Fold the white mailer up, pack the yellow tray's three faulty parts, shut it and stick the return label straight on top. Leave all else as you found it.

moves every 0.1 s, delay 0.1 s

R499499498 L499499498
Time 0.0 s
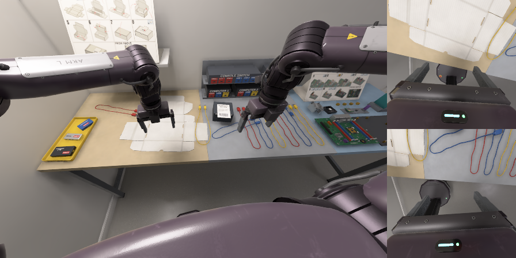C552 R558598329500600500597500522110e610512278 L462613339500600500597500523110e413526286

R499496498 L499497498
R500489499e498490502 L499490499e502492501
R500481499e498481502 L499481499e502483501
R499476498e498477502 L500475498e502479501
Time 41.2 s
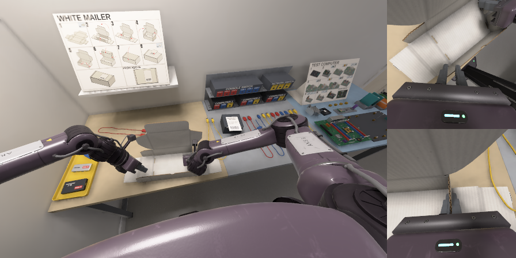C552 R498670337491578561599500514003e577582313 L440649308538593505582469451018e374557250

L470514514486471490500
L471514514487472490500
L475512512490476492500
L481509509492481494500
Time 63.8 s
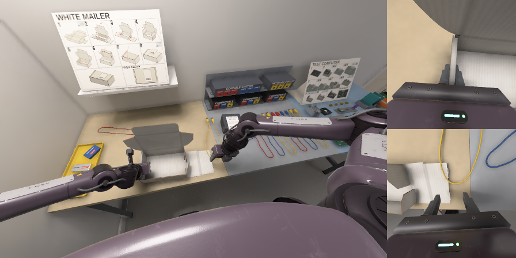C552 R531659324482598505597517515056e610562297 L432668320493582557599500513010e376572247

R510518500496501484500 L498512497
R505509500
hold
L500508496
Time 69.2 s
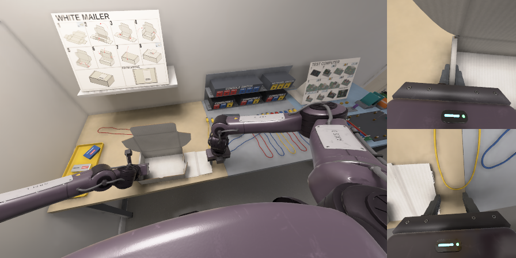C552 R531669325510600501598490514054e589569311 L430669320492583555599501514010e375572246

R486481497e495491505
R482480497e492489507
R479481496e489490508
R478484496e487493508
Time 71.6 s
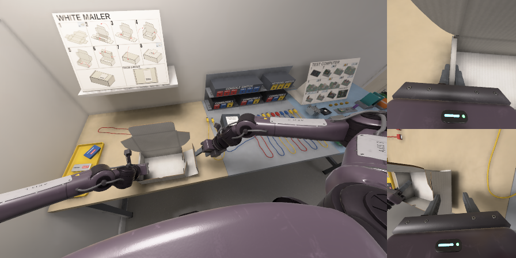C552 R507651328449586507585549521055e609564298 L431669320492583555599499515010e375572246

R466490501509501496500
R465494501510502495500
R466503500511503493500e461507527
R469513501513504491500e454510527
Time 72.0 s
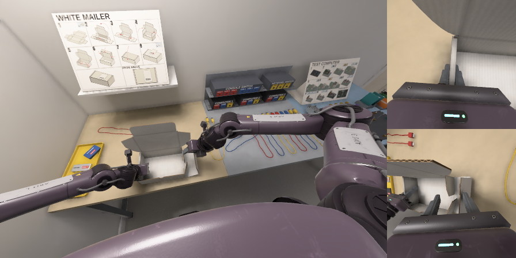C552 R492647329455587521588540526056e598566307 L430669320491583555599501515010e376572247

R476518502513505490500
R485520501511506489500
R493521501510507488500e456520509
R498522501510507487500e459528502
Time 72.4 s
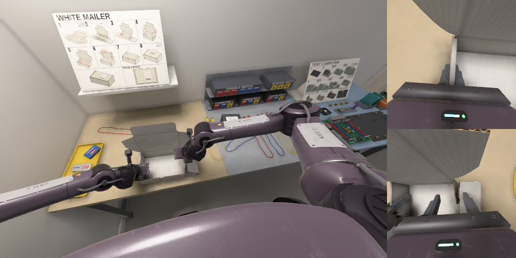C552 R483655329472587540595520524056e578572316 L431669320491583555599500515010e376572247

R502521501509507488500e466532495
R505519501507507490500e474531491
R505513500504504493500e484521492
R503506499
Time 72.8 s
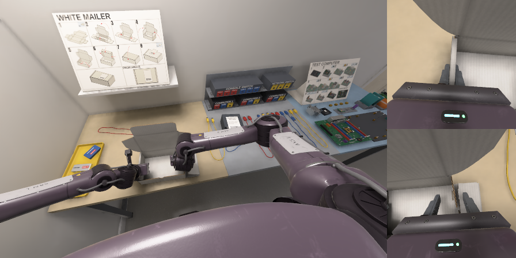C552 R484664330491585552599501515055e563584315 L431669320492583555599500515010e376572247

hold
hold
hold
hold
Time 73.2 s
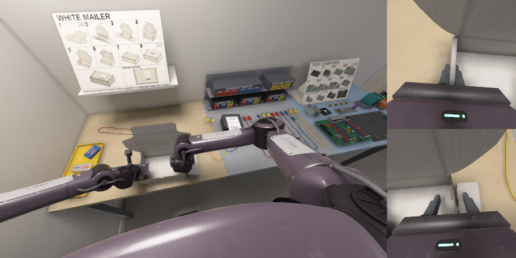C552 R484664330492585553599500515055e561587314 L431669320492583555599500515010e376572247

R502491495495496506495e527496498
R504481491491492513500e551488495
R507475489489491517500
R507473488488490519500
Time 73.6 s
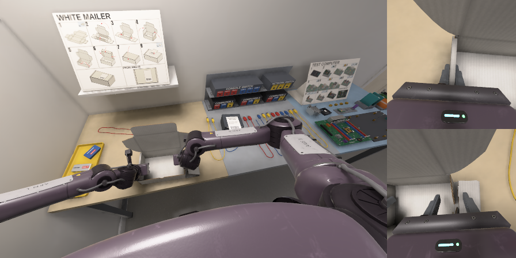C552 R486659327478587544597514522056e572584313 L431669320492583555599500514010e376572247

R506473489487490519500
R505476491489492516495
R503486495493495510500
R500496498498498504496
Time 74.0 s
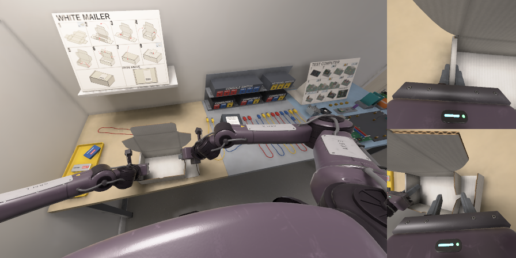C552 R488648323452584525586541529046e595576306 L431669320492583555599500514010e375572247

hold
hold
hold
hold
R501500500
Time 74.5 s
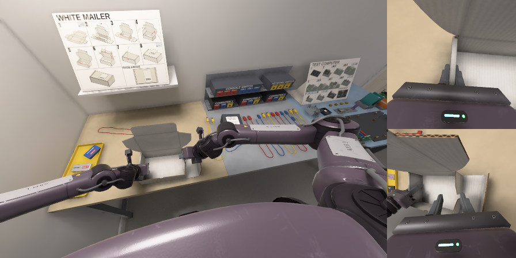C552 R488648323450583524585543529042e598575304 L431669320492583555599500514010e376572247

R501501500
hold
hold
hold
R502508492496501498500
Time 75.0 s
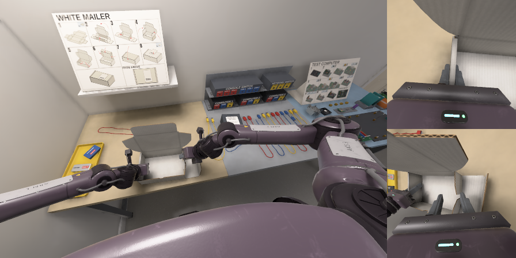C552 R488648323450583524585543529042e598575304 L431669320492583555599500514010e376572247

R503517485493501497500
R498520482494501497500e490506505
R489518483495501497500
R479511488497500498500
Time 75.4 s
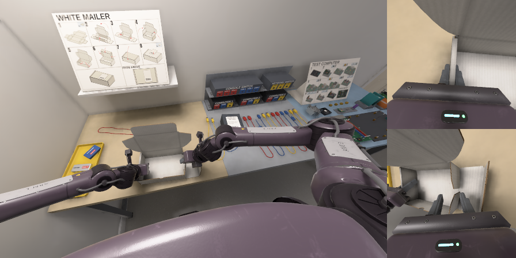C552 R489655318453587518587542525042e595577305 L431669320492583555599500514010e376572247

R471505492
R471501495
R476499496
R495497499
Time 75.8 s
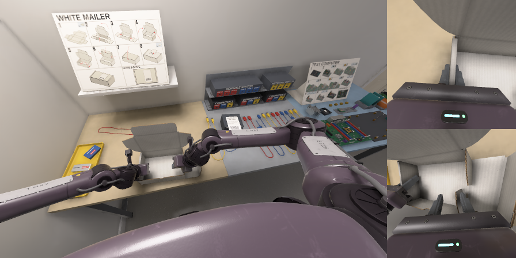C552 R478658314455588516588541524042e584582310 L431669320492583555599500514010e376572247

R515495503
R526492505e524487494
R529488506499500500500
R528481507497500500500
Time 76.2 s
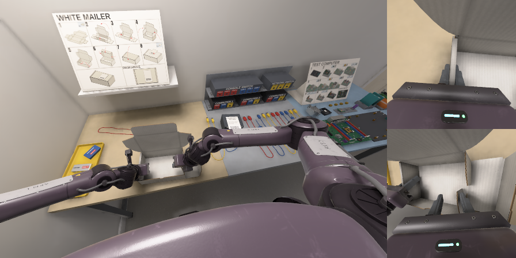C552 R481656315455588516588541524042e587580309 L431669320492583555599500514010e376572247

R527476508496500500500
R531481509496500499500
R536491509496500498500
R539497509496500497500
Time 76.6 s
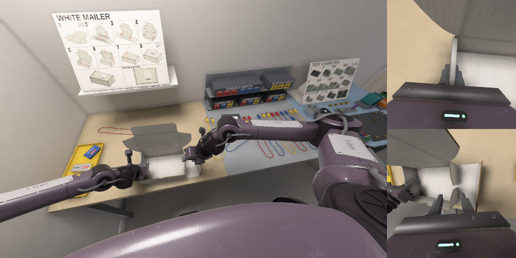C552 R495647319455589511588542522042e599572304 L431669320492583555599500514010e376572247

R540500509495501496500e519485486
R538505508495501494500
R534511507495500491500
R523520505495501488500
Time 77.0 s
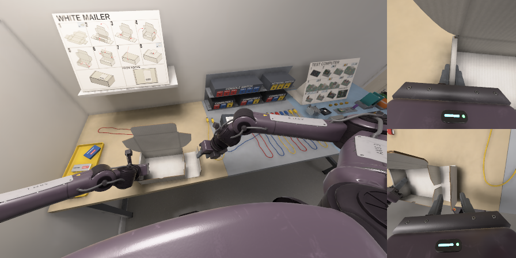C552 R512647323461592505591538518042e608566298 L431669320492583555599500514010e375572247

R511527502496501485500
R504528500497501484500
R500526500498501486500
R498524499499500488500
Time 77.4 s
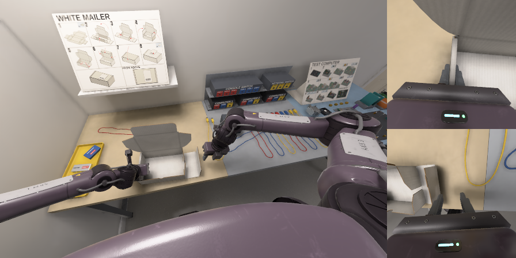C552 R519658325480598500597520515042e600570304 L431669320492583555599500514010e375572247

R496522498501500489500e470509517
R495519498502500490500
R495516499501500492500
R497510499501500495500
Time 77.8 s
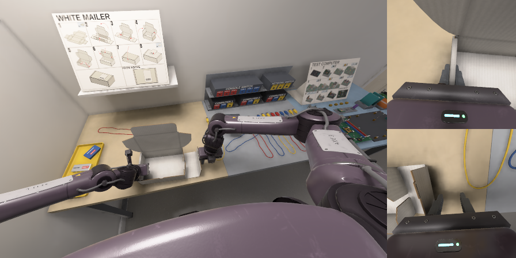C552 R518668324497600500599503515042e588574311 L431669320492583555599500514010e376572247

hold
R500500499500500500500
hold
R499500500
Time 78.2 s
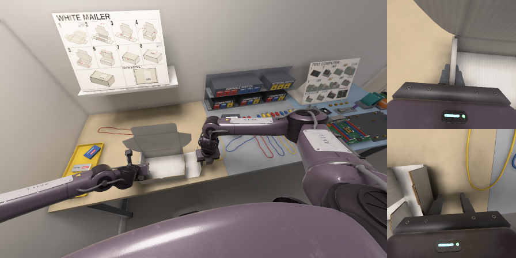C552 R517671324502600501599498515042e584576312 L431669320492583555599500514010e376572247

R496503499
R492505498500501500500
R492503498
R493501498
